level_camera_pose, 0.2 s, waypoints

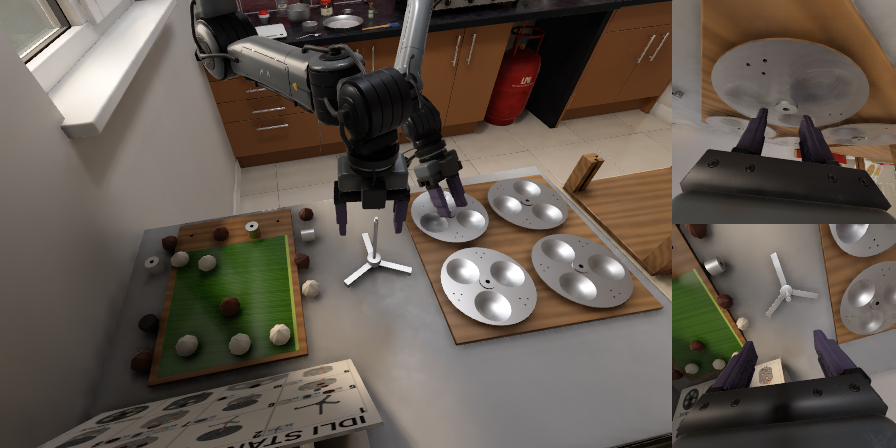R 35 396 361, 0 100 0, 100 0 0, 80. L 243 540 537, 37 77 -52, 81 0 58, 45. Base. Camera 587, -4 74 68, 100 5 0
R509599340500600500600500500080 L561635384537577448581500558045 B500500500

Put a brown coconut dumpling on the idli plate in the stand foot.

R501603352500600500598500483054 L560637384537577448581500558016
